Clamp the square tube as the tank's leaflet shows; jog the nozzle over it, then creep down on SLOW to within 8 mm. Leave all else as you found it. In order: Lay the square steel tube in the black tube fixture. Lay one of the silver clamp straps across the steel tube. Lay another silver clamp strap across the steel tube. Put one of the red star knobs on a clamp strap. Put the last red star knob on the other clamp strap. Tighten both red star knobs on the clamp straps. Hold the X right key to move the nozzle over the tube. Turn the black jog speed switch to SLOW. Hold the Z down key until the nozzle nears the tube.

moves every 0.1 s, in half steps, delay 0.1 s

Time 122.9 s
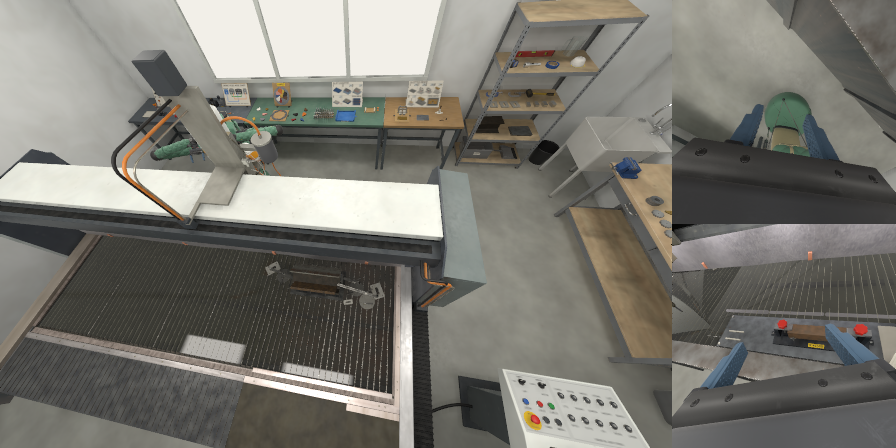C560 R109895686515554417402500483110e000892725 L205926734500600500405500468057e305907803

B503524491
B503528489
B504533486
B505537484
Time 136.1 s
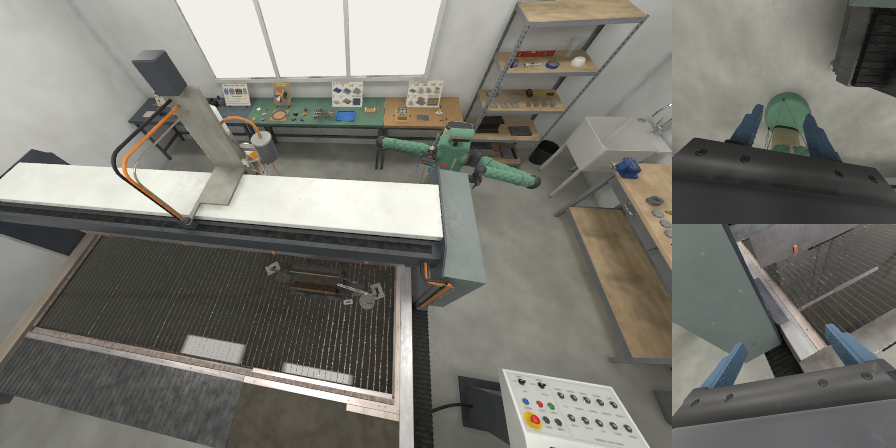C560 R669895587460554426412500548110e591893698 L774926564499600500406499534057e894907557

B508572511
B508573511
B507573511
B507571511
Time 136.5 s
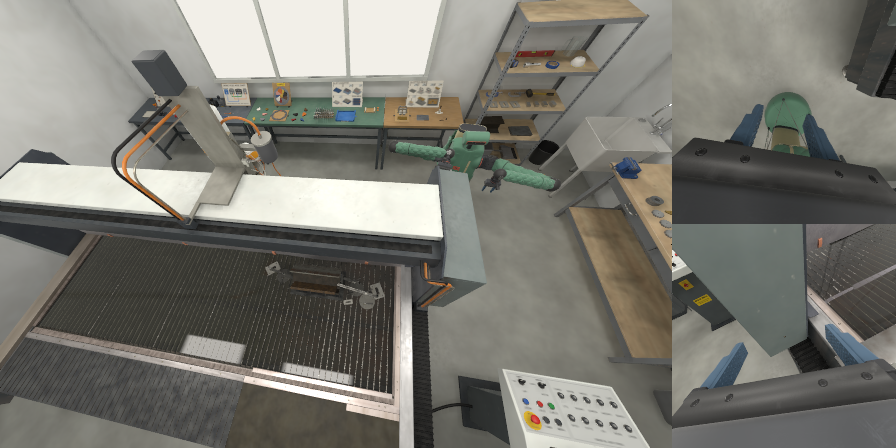C560 R702895569462554425411500545110e620893678 L808926551499600500405499531057e928907547

B508573511
B508572511
B507571511
B507570510
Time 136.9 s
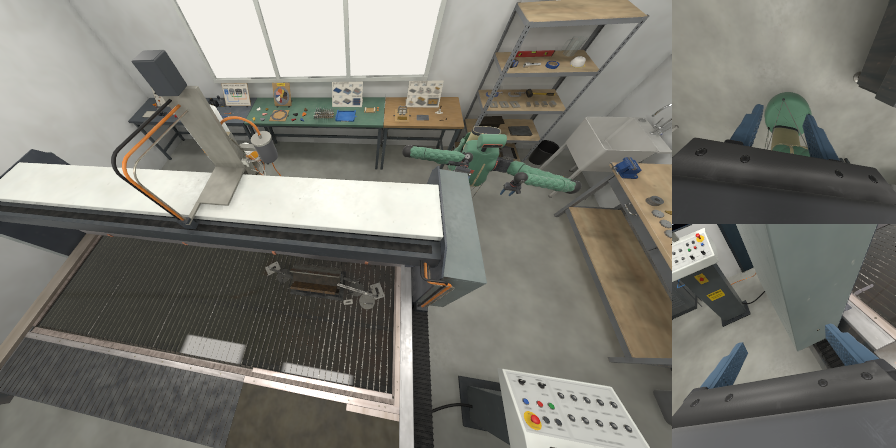C560 R736895554465554423409500542110e650893659 L842926538499600500404499527057e962907539

B507571511
B507570511
B507569510
B507567510
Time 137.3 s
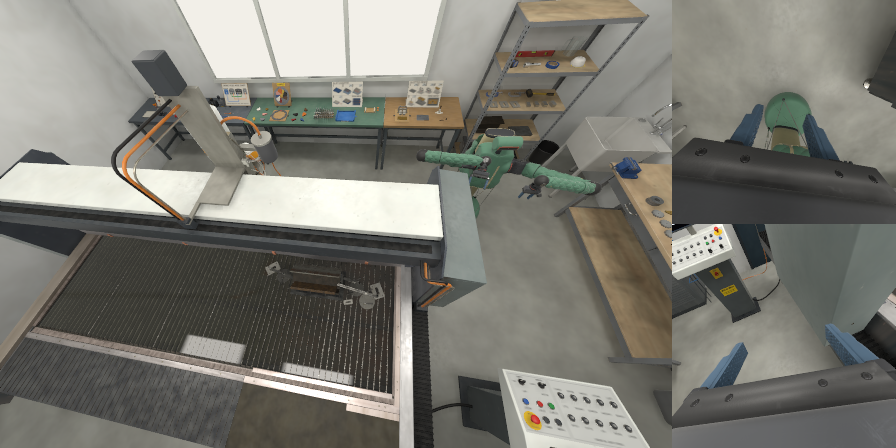C560 R769895540467554422408500539110e680893643 L875926528499600500403499524057e996907532

B507566510
B507563509
B507561509
B506559509
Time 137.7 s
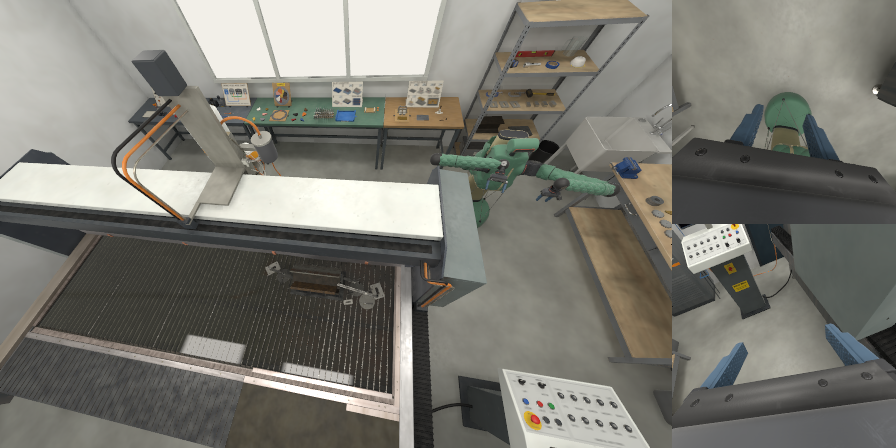C560 R799895527470554421407500536110e707893628 L906926519499600500402499522057e999907526

B506556509
B506554508
B505552508
B505548507
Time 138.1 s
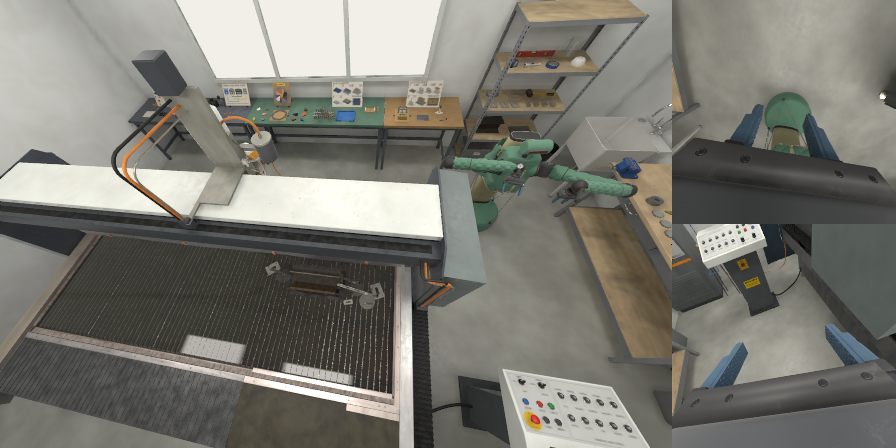C560 R826895518472554421406500534110e731893616 L933926512499600500402499519057e999907523

B505546507
B505543507
B504540506
B504537505
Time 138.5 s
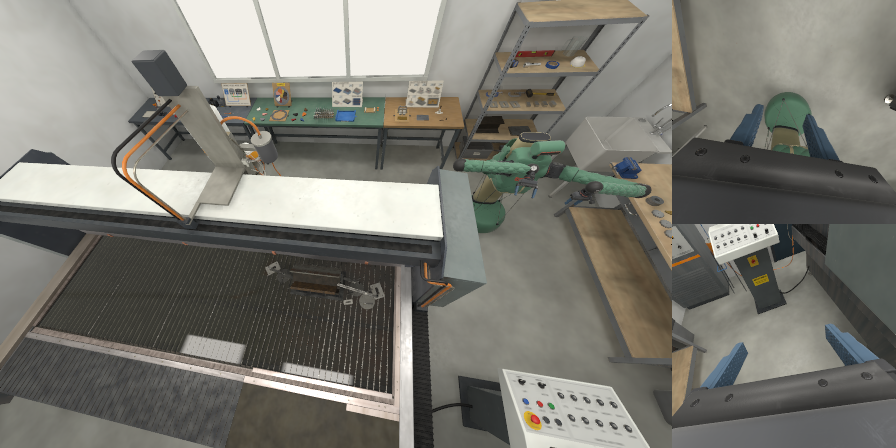C560 R847895511473554420405500532110e751893606 L954926507499600500401499517057e999907520

B504533505
B503529505
B502525504
B502522503
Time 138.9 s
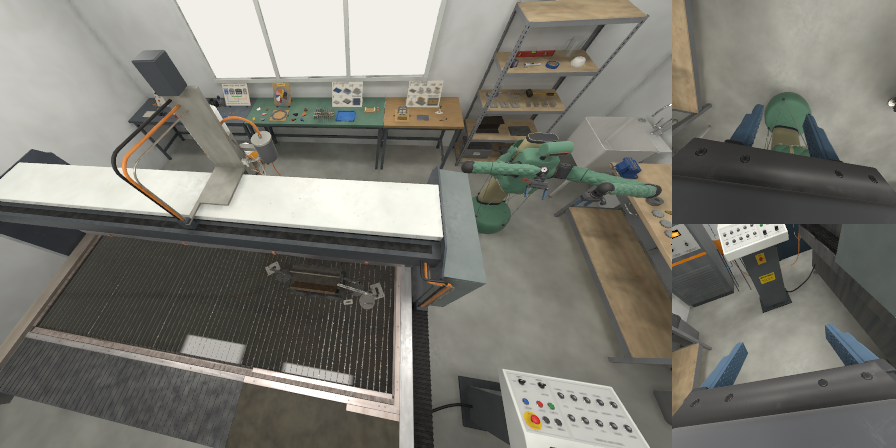C560 R862895506474554420405500530110e764893600 L969926504499600500401499516057e999907519

B502519503
B502516502
B502511501
B501507501
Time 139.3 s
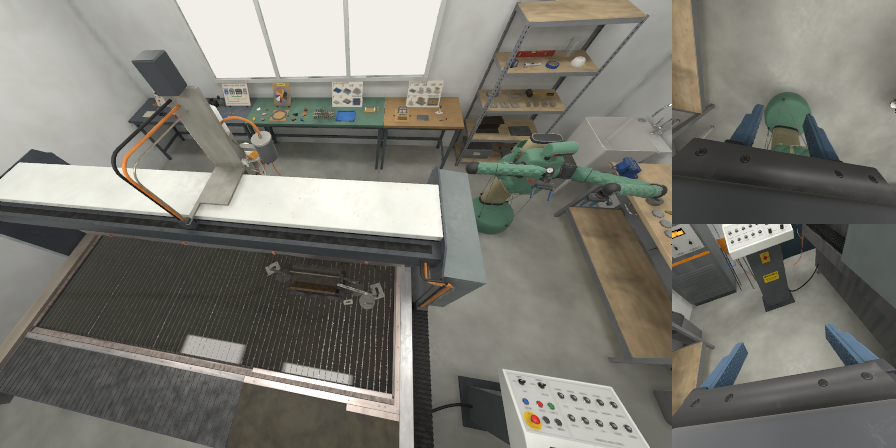C560 R870895503475554420405500530110e771893597 L977926502499600500401499515057e999907517

B500504501
hold
hold
hold
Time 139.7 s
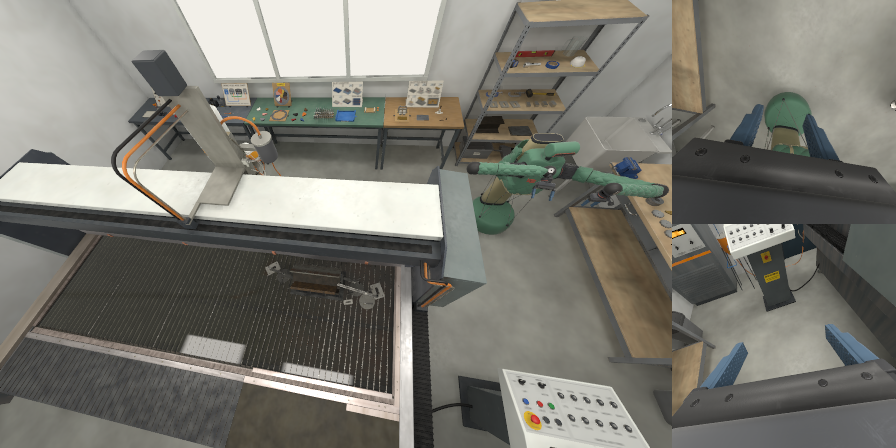C560 R870895503475554419404500529110e772893597 L978926502499600500401499515057e999907518

hold
hold
hold
hold
B501500500
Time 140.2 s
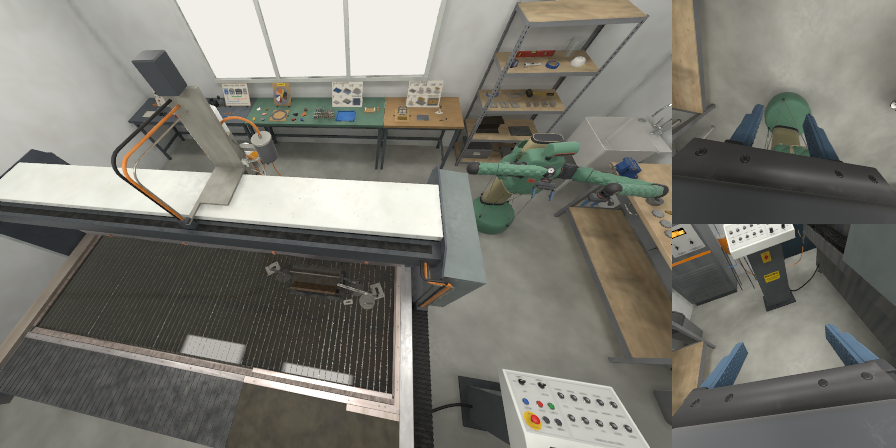C560 R870895503475554419404500529110e772893597 L978926502499600500401499515057e999907518

B503500500
B504500500
B506501500
B508501500
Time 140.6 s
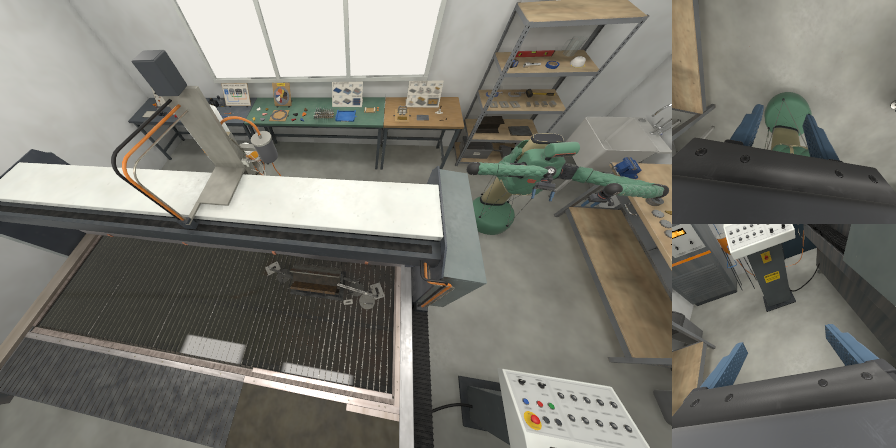C560 R870895501475554419404500529110e772893595 L977926500499600500401499515057e999907516

B510501500
B511501500
B513501499
B515501499
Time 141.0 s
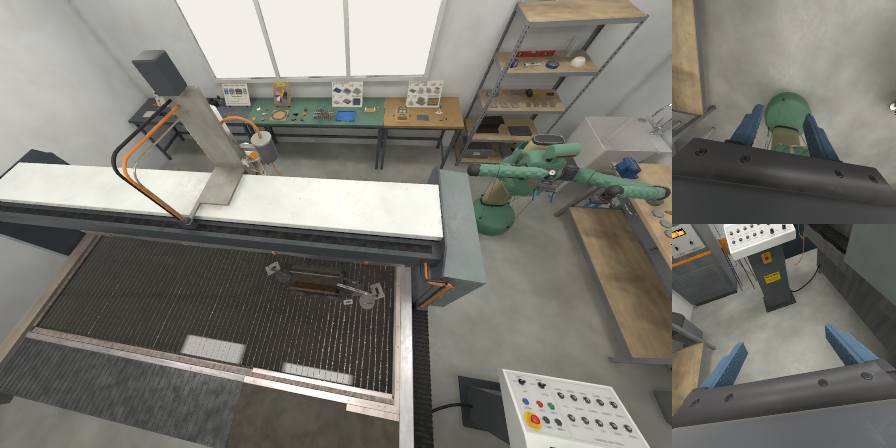C560 R870895497475554419404500530110e772893590 L977926495499600500401499515057e999907511

B516501500
B518501500
B520501500
B521501500
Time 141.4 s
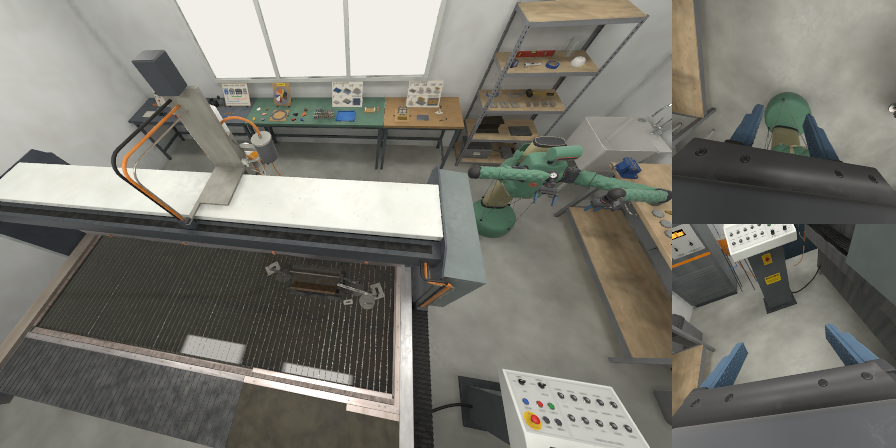C560 R869895489475554419404500530110e771893582 L976926487499600500401499515057e999907503

B523501499
B525502499
B525502500
B527502500
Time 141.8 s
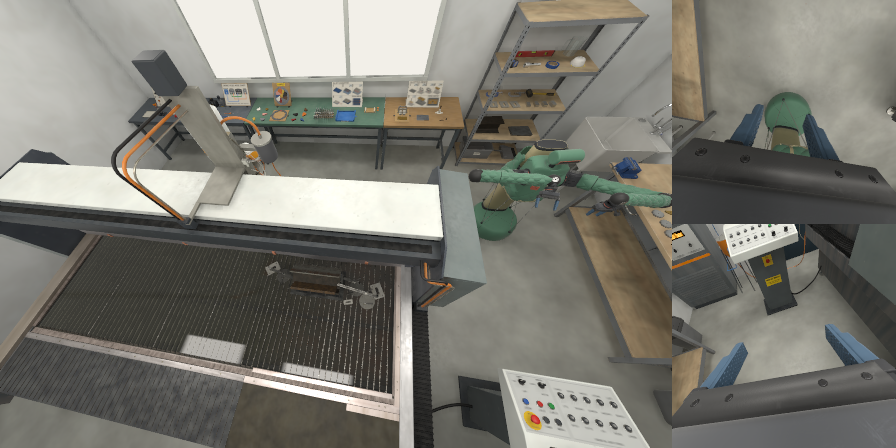C560 R868895478475554420405500530110e770893572 L975926477499600500401499515057e999907492

B529502499
B530502499
B531502500
B532502499
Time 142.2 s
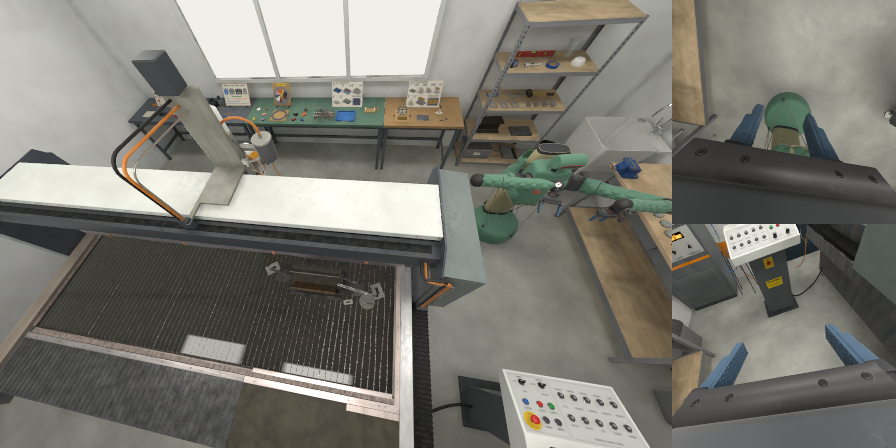C560 R867895465475554420405500530110e769893559 L974926463499600500401499515057e999907479

B534502499
B535502500
B536502499
B537502499
